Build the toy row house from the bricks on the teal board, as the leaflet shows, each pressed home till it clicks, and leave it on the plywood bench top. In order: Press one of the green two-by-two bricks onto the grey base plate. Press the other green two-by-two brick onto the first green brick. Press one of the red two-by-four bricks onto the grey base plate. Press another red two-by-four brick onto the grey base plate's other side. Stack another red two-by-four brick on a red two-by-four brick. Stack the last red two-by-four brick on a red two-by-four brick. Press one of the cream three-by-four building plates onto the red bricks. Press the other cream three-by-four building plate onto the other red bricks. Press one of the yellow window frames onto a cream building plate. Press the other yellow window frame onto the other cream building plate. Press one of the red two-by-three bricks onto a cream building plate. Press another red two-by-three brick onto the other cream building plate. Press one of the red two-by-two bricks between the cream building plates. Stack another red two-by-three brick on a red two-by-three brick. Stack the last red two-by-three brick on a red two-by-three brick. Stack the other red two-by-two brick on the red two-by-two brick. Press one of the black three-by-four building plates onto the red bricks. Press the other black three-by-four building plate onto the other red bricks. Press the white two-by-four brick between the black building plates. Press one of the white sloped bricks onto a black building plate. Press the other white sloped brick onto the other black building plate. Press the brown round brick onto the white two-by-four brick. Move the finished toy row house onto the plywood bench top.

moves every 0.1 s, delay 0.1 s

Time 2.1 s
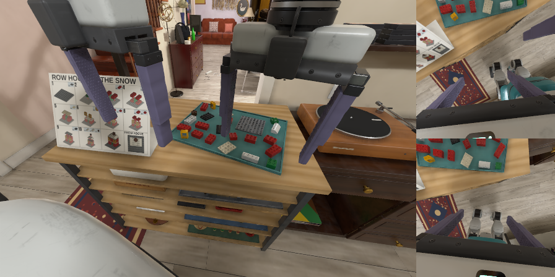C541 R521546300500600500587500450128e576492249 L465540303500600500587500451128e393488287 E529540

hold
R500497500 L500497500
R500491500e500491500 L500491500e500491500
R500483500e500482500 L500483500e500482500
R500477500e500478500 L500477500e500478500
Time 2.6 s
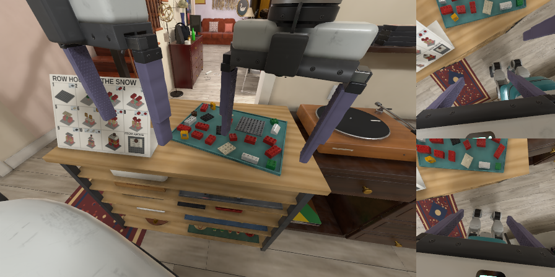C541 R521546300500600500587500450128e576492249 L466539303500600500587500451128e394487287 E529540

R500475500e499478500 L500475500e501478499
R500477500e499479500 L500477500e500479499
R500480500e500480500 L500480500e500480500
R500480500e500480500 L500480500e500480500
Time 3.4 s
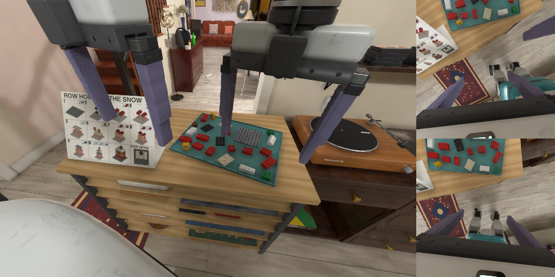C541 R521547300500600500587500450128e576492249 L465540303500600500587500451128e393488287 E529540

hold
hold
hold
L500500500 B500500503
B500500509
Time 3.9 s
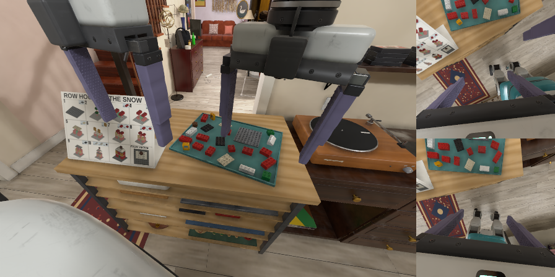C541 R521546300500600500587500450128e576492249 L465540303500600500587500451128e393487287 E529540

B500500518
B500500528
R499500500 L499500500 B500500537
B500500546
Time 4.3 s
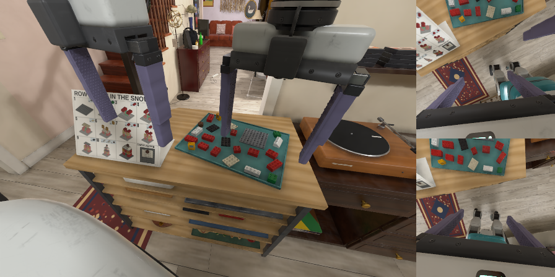C541 R521546300500600500587500450128e575492251 L465540303500600500587500451128e392487286 E529540

B500500553
B500500559
B500500565
B500500571
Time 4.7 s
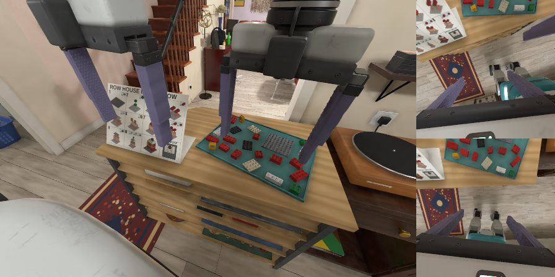C541 R521546300500600500587500450128e574492252 L465540303500600500587500451128e391488285 E529540

R499500500 L499500500 B500500575
B500500577
B500500579
B500500580
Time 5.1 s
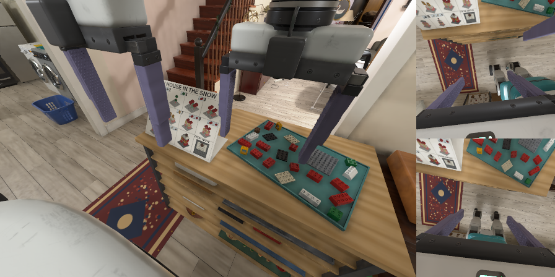C541 R521546300500600500587500450128e574492252 L465540303500600500587500451128e391488284 E529540

B500500579
B500500578
B500500575
B500500571
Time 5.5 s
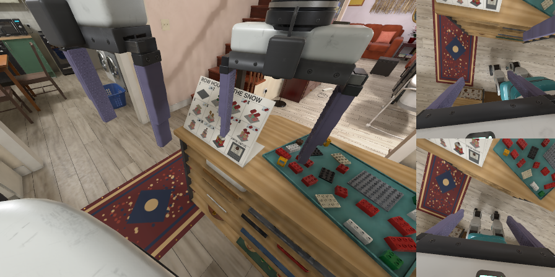C541 R521546300500600500587500450128e575492249 L465540303500600500587500451128e393488287 E529540

B500500567
B500500561
B500500555
B500500547
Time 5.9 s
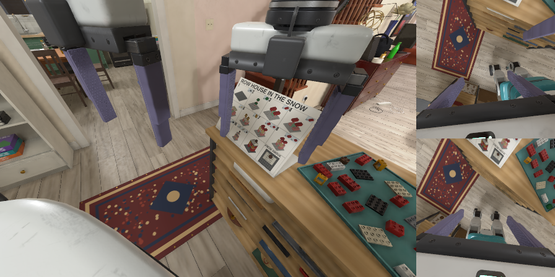C541 R521546300500600500587500450128e575492251 L465540303500600500587500451128e392488285 E529540

B500500539
R501500500 B500500530
L501500500 B500500522
B500500512
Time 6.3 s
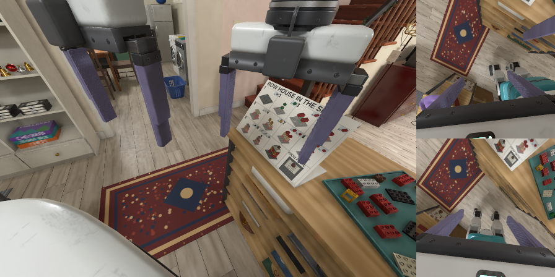C541 R521546300500600500587500450128e575492250 L465540303500600500587500451128e393488287 E529540

R501500500 L501500500 B502500504
B510500498
B522500495
B535500492
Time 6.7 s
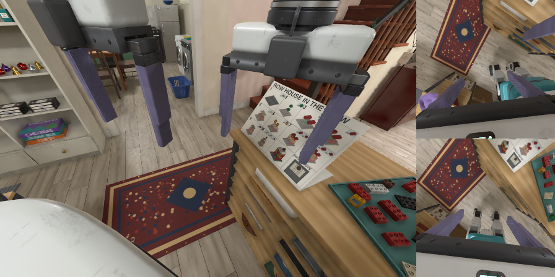C541 R521546300500600500587500450128e577492251 L465540303500600501587500451128e395488290 E529540

B545500490
B554499488
B559499487
B562499487
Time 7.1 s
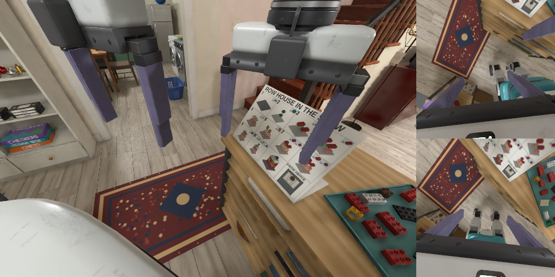C541 R521546300500600500587500450128e578492252 L465540303500600500587500451128e396488291 E529540

B562499487
B559499487
B553500488
B545500490
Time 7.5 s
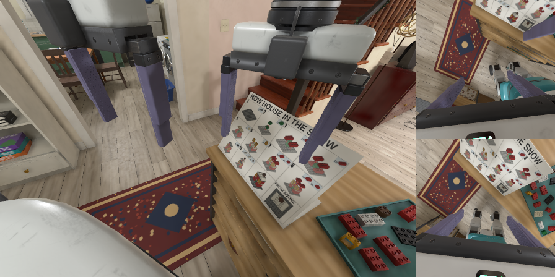C541 R521546300500600500587500450128e577492251 L465540303500600500587500451128e395487290 E529540

B535500492
B523500495
B510500498
L499499498
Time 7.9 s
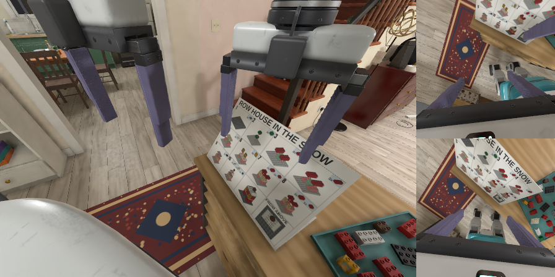C541 R521547300500600500587500450128e575492249 L465540303500600500587500451128e393487287 E529541

hold
hold
hold
hold
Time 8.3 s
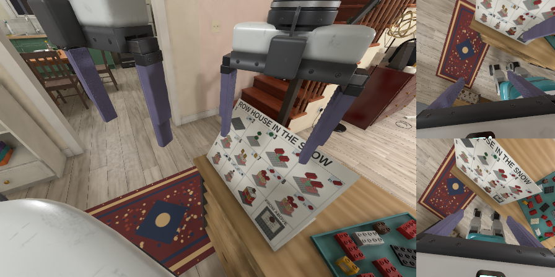C541 R521546300500600500587500450128e576492249 L465540303500600500587500451128e394487287 E529540

hold
hold
E490500
E468500
E439500
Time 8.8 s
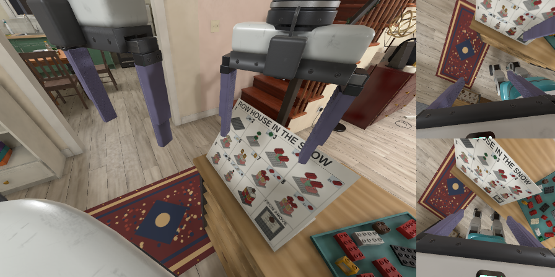C541 R518546301500600500589500454128e575492253 L462540301500600500589500454128e391487283 E527540

E408500
E381499
E360499
E346499
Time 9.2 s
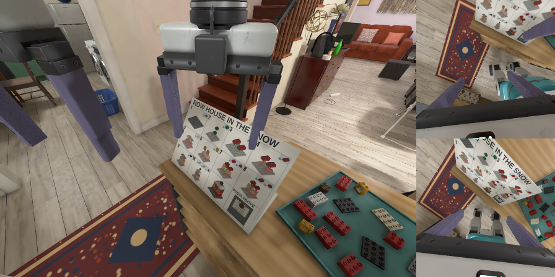C541 R483546302500600500600500499128e555492285 L433540278500600500600500499128e377488229 E500540

E340499
E344499
E356500
E376500
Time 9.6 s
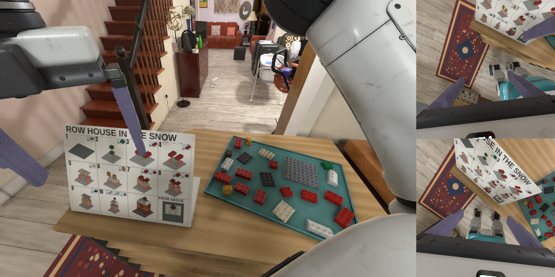C541 R443547281500600500583500556128e512492308 L416540232500600500582500557128e398488161 E465540

E402500
E434500
hold
hold
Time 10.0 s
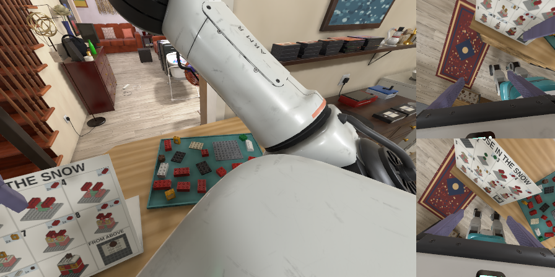C541 R426547255500600500553500585128e478492307 L421540199500600500553500585128e433488126 E442540

hold
hold
hold
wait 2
R504501506500500500460
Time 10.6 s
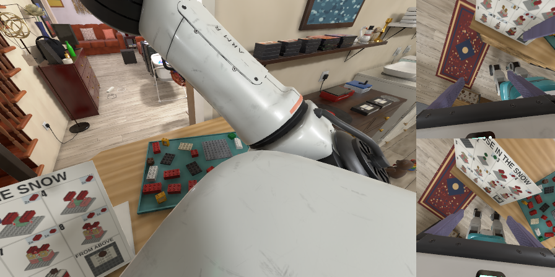C541 R425547252500600500550500586128e476492306 L422540197500600500550500587128e436488125 E440540

R509503513500501500460
R517509526500502500460
R524516537500502500500
R529520543500502500460e529509544
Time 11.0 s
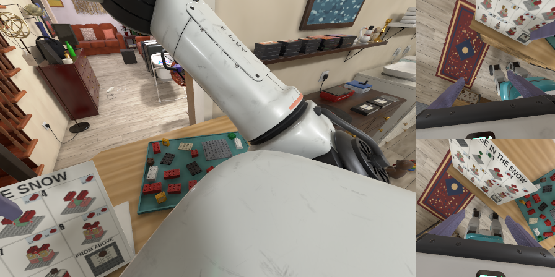C541 R431550261499600500552500586098e482494319 L422540197500600500550500587128e436488125 E440540

R531522545500503499460e533511542
R531522546500503499471e536514540
R530522546500503499500e538517537
R531522546500503499500e541518534
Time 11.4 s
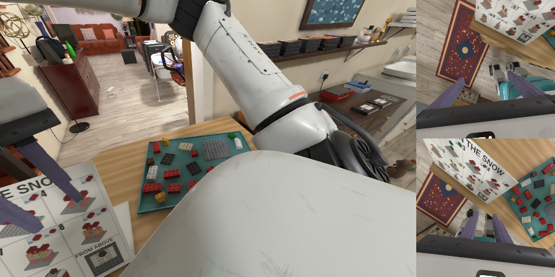C541 R444559280499600499555501583040e499500337 L422540197500600500550500587128e436488124 E440540

R531522546501503499500
R531522546501504499500
R530521545501504499500
R530521545500504499500
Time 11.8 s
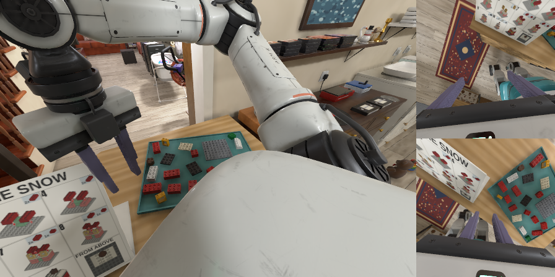C541 R458569301499600500560501580040e519510349 L422540197500600500550500587128e436488124 E440540

R531522546500504499500
R531522546501504499500
R530522546501504500500e549524502
R530521546501505500500
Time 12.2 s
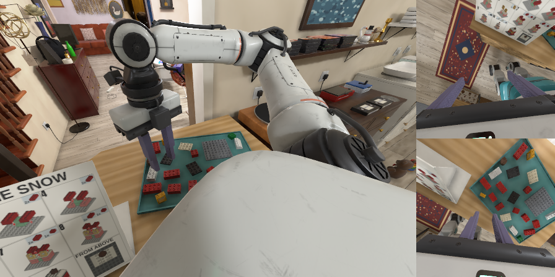C541 R473580323499600499565501576040e542523353 L422540197500600500550500587128e436488124 E440540

R531521546501505499500
R530522546501504499500
R530522546501504500500
R530522546501504500500
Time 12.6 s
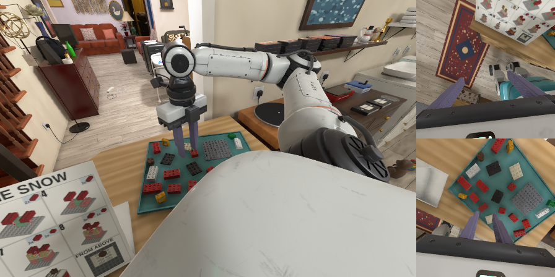C541 R485589341500600499569501572040e561534349 L422540197500600500550500587128e436488124 E440540

R530521547501504499500
R530521547501504499500
R530522547501505500500
R530522547501504500500e515510489
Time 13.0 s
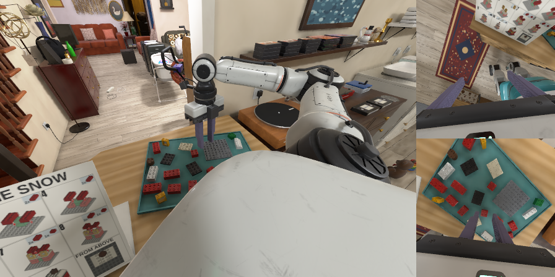C541 R499598361500600499574501567040e573540343 L422540197500600500550500587128e436488124 E440540

R529521547501504500500e510509493
R529521547501504500500
R530522547501503500500
R530521547501503500500
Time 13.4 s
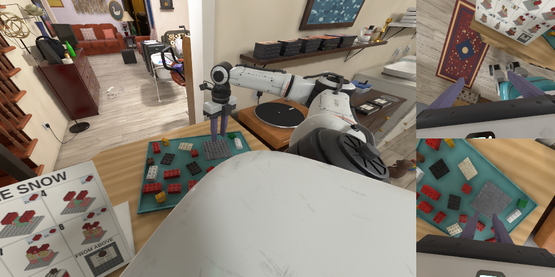C541 R513608381500600499578501563040e576542341 L422540197500600500550500587128e436488125 E440540

R529521547502503500500
R527520545502502500500
R525519542501502500500
R518514531501502500500
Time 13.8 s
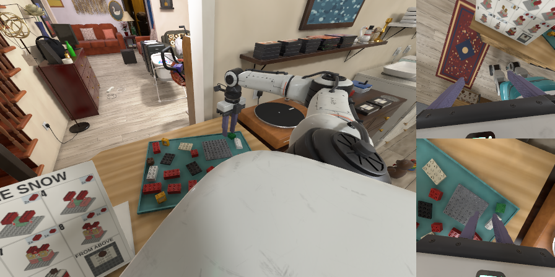C541 R526617400500600499580501560040e572540343 L422540197500600500550500587128e436488125 E440540

R510509520
R503507510
R499505504
R499503501
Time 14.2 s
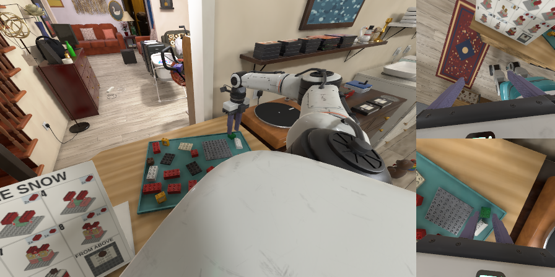C541 R530622407500600499581501559040e569539345 L422540197500600500550500587128e436488125 E440540

hold
hold
hold
hold
R499505500
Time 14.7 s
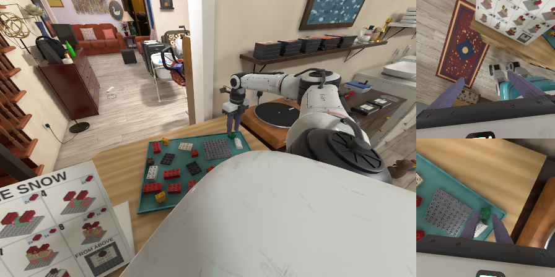C541 R530622407500600500581500559040e569539345 L422540197500600500550500587128e436488125 E440540

R499510500501500499500
R499513500
R499514500
R500510500
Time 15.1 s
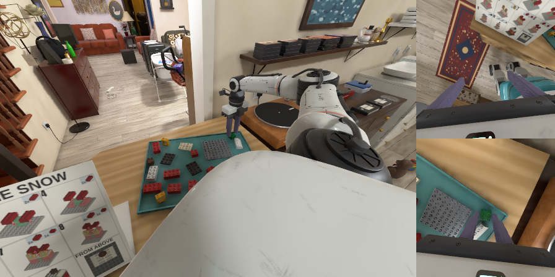C541 R530627407501600501581499559040e568539346 L422540197500600500550500587128e436488125 E440540

R500505500
R500502500
hold
hold
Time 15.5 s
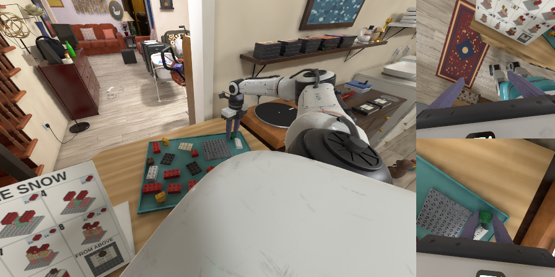C541 R530629407501600501581499559040e568539346 L422540197500600500550500587128e436488125 E440540

R500500500500501500480
hold
hold
hold
hold
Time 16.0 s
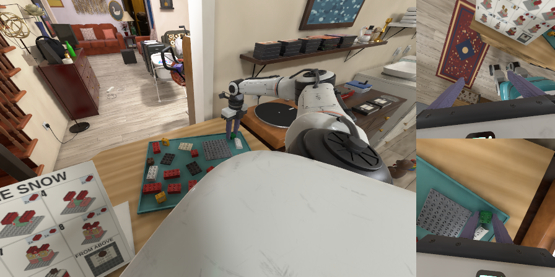C541 R530629407501600501581499558031e568539346 L422540197500600500550500587128e436488125 E440540

hold
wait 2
R500493500
R498486498
R493483493500502500500
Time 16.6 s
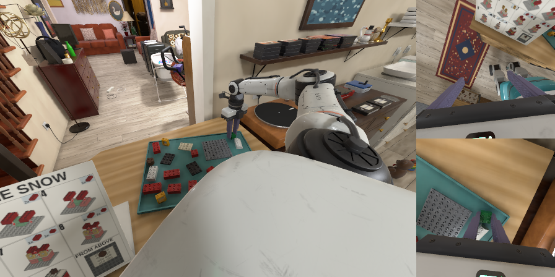C541 R530627407501600501581499558030e569539345 L422540197500600500550500587128e436487124 E440540

R485484487500505500500
R474491477499511500500
R466500469499518500500
R463505468499521501500
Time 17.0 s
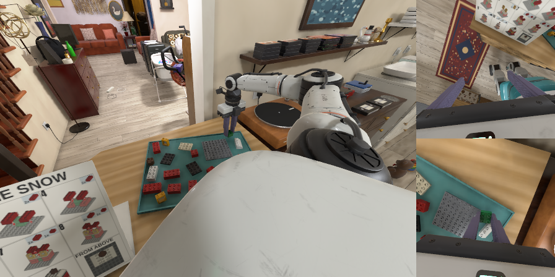C541 R521622400501600501588499547030e570539345 L422540197500600500550500587128e436487125 E440540

R466505471499521501500
R475504478499516501500
R485504487500510500500
R494504494500505500500
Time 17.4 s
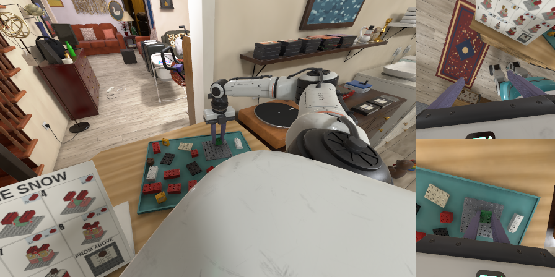C541 R508624389500600500597500522030e567539346 L422540197500600500550500587128e436487125 E440540

R499504498499502501500
hold
R500501500
hold
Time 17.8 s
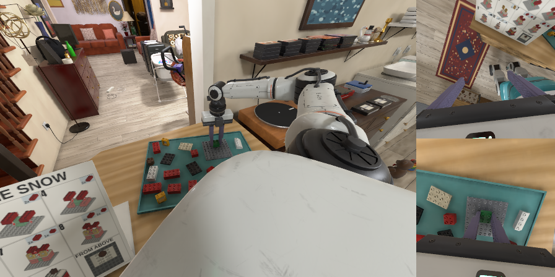C541 R507625388499600500598501519030e567539346 L422540197500600500550500587128e436488125 E440540

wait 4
R501501500501500499500
R501502500
R500503500500500499500
R500504500
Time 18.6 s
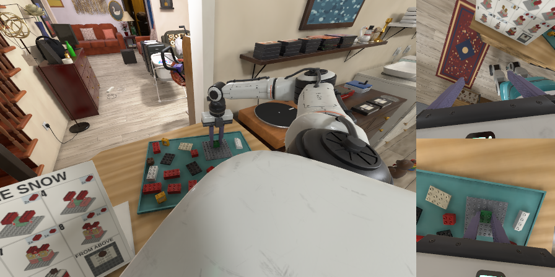C541 R508626388501600501598499519030e567539346 L422540197500600500550500587128e436488125 E440540

R500506500
R500507500
R500509500
R500509500
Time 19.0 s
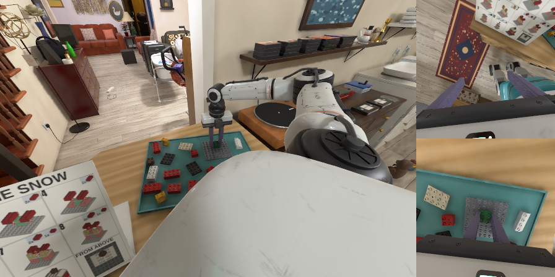C541 R507628388501600501598499519030e566539347 L422540197500600500550500587128e436488125 E440540

hold
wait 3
R500503500
R500499500
R500497500
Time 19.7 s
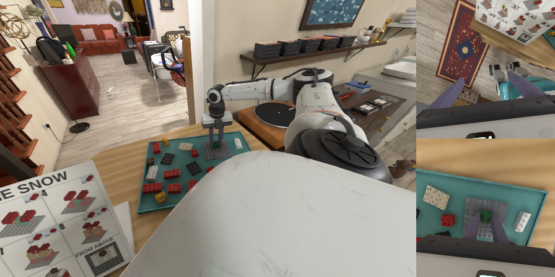C541 R508627388501600501598499519030e567539347 L422540197500600500550500587128e436488125 E440540

R500495500
R500496500
hold
hold
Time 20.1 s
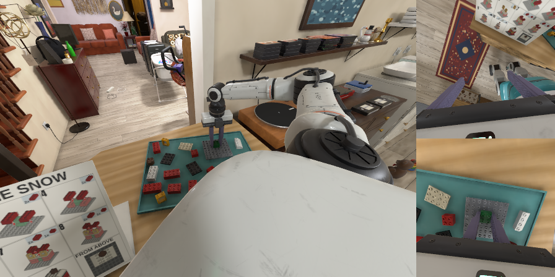C541 R508626388501600500598499519030e567539346 L422540197500600500550500587128e436487125 E440540

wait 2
R500502500
R500505500500500500510
R500504500500500500506
hold
